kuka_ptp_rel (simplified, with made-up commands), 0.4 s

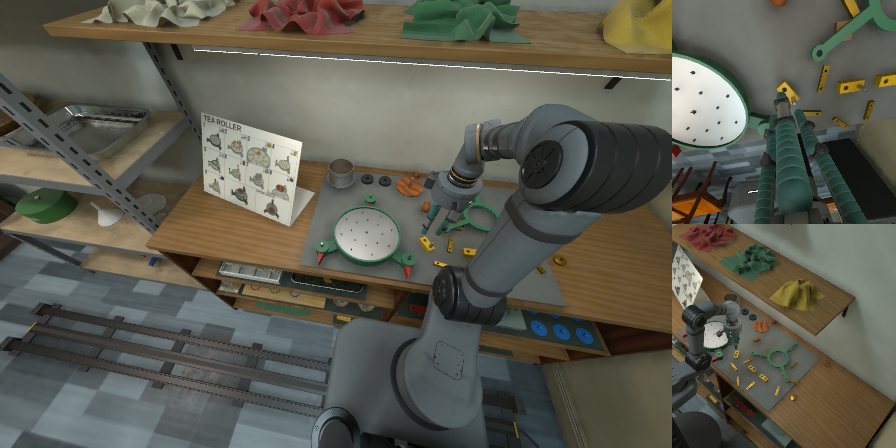R joints 18 -21 1 125 -17 64 -50, 458 -35 113, 0 1 -100, 57 -82 -1, 34. Torso joints 691. Base. Camera 12 182 675, 58 11 -81, 18 -98 0

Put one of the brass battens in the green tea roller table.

PTP_REL {A1 9.23, A2 0.00, A3 5.27, A4 -1.36, A5 1.82, A6 -4.85, A7 -18.95}
GRIP(30.8)
